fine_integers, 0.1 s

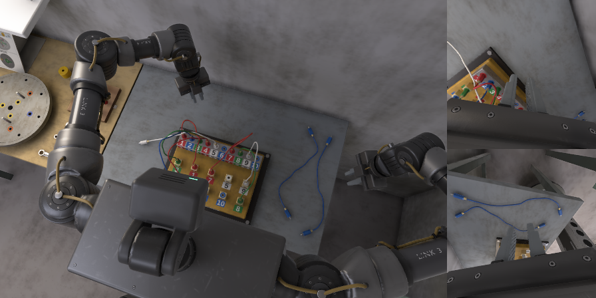R 412 -380 197, -13 28 -95, -91 -42 0, 21. L 551 199 164, -13 -12 -98, 67 -74 0, 17. Base. Camera 83 -101 1238, 27 13 -95, 31 -95 -4
41227,-38033,19746,-24860,15869,3850,2107,55060,19910,16373,28589,11028,-2542,1707,0,0,0

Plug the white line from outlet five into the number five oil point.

41221,-38015,19757,-24862,15870,3846,2107,55323,22060,16372,28090,13161,-1299,1707,3,0,3
